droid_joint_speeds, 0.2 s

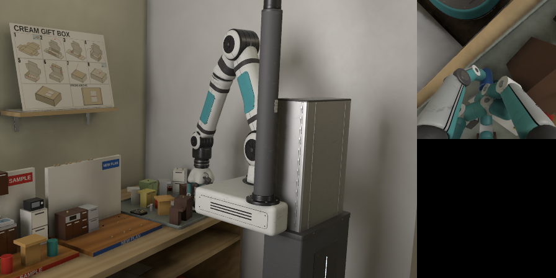R joints 14 19 135 0 26 -17, 415 -86 47, 0 0 -100, 100 6 0, 16, tips 0 -16 148, -13 4 121, 9 13 148, -10 13 148, 20 7 93. Torso joints 636. Base. Camera -687 1110 534, 66 -74 -14, -74 -67 3

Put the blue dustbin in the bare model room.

[-0.03, -0.24, -0.05, 0.00, 0.30, -0.05, 0.99, 0.000, 0.000, 0.000, 0.000, 0.000, 0.000, 0.000, 0.000, 0.000, 0.000, 0.000, 0.000, 0.000, 0.000, 0.000, 0.000, 0.000, 0.000, 0.00]
